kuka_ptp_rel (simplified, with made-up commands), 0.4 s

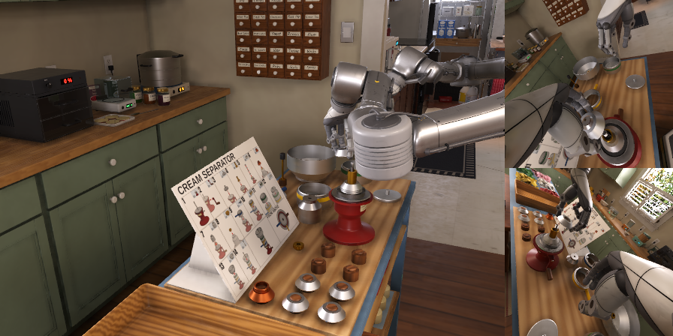R joints 45 67 -45 141 59 -70 40, 522 -189 267, 0 0 -100, 76 65 0, 30, tips 15 28 134, 26 74 135, 7 74 136, -11 43 71. L joints 63 52 -56 124 73 -71 34, 559 57 264, -18 4 -98, -63 77 14, 52, tips 13 -16 134, 26 -85 135, 7 -84 136, -11 -46 60. Torso joints 807. Base. Camera 267 1254 679, 41 -84 -35, -90 -43 -2

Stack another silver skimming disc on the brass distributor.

R: GRIP(30.0)
L: PTP_REL {A1 -1.18, A2 0.50, A3 -0.66, A4 1.70, A5 -0.46, A6 -0.32, A7 1.00}
L: GRIP(37.1)
